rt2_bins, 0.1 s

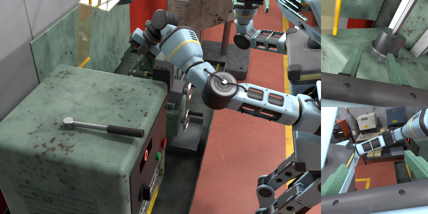R 313 -122 1398, -11 99 -13, 99 12 4, 110. L 710 155 1242, 60 13 -79, -77 -16 -61, 46. Camera 317 1193 1874, 20 -77 -60, -96 -27 2

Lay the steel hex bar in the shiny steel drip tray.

0 128 128 128 128 128 128 0 129 118 114 132 129 124 148
